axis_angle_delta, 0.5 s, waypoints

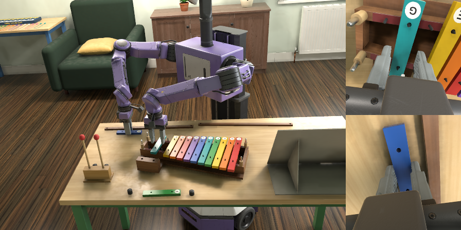R 489 -150 19, 0 0 -100, -72 -69 0, 25. L 499 125 86, 0 0 -100, -56 83 0, 38. Base. Camera 1221 1204 913, -53 -70 -48, -77 64 -8

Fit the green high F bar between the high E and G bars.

right position: 0.0 0.0 0.0; rotation: 0.24 -0.04 0.97 0.8; gripper: 1.7
left position: 6.1 8.4 0.6; rotation: 0.00 0.01 1.00 40.2; gripper: 4.3
base: 0.0 0.0 0.0
